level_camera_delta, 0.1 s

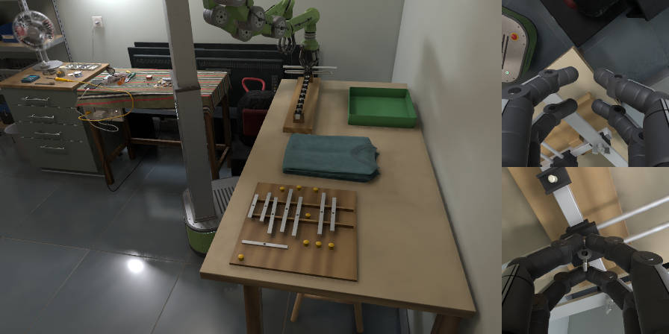R 281 695 2052, 0 100 0, -83 0 56, 0, tips 19 -8 146, 18 7 146, -18 5 145, -18 -5 145. L 175 666 2243, 0 100 0, 78 0 62, 14, tips 18 15 146, 18 -15 147, -18 -16 147, -18 15 147. Base. Camera 827, -2 54 84, 100 4 0

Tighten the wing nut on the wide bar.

R500500499500563500500t500509496i500488494m500490495r500509496 L500500500500500500501t500500500i500499500m500500500r500501500 B500500500
